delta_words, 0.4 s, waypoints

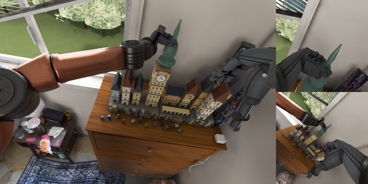R 168 159 140, 0 100 0, 9 0 100, 81, tips 13 -10 103, 18 89 104, 3 90 105, -11 90 102. L 167 255 491, 95 17 27, 28 0 -96, 30, tips 13 -14 105, 17 -55 105, 3 -58 105, -10 -60 102. Camera 701, 11 76 64, 99 -14 0

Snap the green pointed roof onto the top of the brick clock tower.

R right 0 L left 2 down 2 near 1 close 15t501481496i500511496m500506498r500501500
